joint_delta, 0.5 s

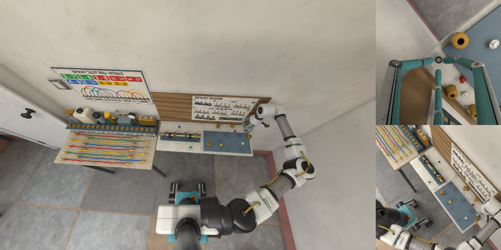R joints 82 65 -76 70 -97 87 76, 608 -483 27, 6 0 -100, -31 95 -2, 25, tips 0 -19 199, 16 9 200, -17 10 200. Torso joints 282. Base. Camera 124 -10 980, 47 1 -88, 1 -100 -1

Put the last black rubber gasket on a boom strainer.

R490496498493499490511501t500500500i500500500m500500500 B500500500
